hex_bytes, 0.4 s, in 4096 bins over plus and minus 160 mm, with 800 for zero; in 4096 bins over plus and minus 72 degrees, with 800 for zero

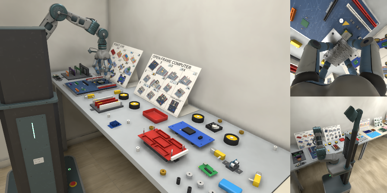R -278 439 1482, 0 100 0, 86 0 52, 52, tips 0 -34 157, 48 0 157, 0 37 157, -48 0 157. Base. Camera 558, 2 39 92, 100 -5 0

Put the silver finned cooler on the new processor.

91E7E88888018007B1C4D80080080080080080080080080080080080C800800800
